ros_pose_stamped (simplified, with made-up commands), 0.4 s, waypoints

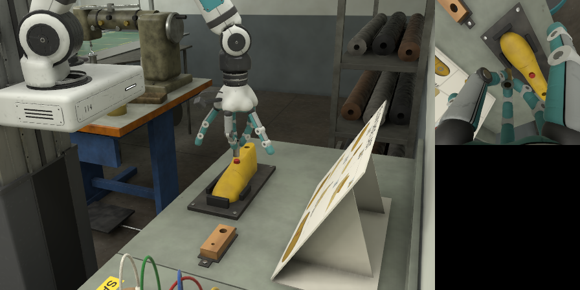R 440 154 169, 0 -1 -100, 10 100 -1, 11, tips 0 -13 147, 92 -30 144, 9 11 146, -7 11 147, -99 -32 140. Camera 729 -790 568, -31 87 -38, 94 33 -4
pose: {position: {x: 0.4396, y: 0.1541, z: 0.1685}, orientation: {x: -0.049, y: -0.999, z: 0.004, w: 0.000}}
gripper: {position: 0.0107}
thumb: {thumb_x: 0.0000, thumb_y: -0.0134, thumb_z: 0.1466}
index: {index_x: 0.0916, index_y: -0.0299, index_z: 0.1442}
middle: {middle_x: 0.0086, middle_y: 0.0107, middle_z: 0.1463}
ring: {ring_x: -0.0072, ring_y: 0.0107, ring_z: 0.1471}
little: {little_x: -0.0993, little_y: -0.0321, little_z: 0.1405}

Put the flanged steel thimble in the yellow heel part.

pose: {position: {x: 0.4280, y: 0.2642, z: 0.1670}, orientation: {x: -0.049, y: -0.999, z: 0.001, w: 0.002}}
gripper: {position: 0.0000}
thumb: {thumb_x: 0.0000, thumb_y: -0.0006, thumb_z: 0.1395}
index: {index_x: 0.0912, index_y: -0.0297, index_z: 0.1444}
middle: {middle_x: 0.0015, middle_y: 0.0024, middle_z: 0.1408}
ring: {ring_x: 0.0005, ring_y: -0.0003, ring_z: 0.1393}
little: {little_x: -0.0995, little_y: -0.0322, little_z: 0.1406}
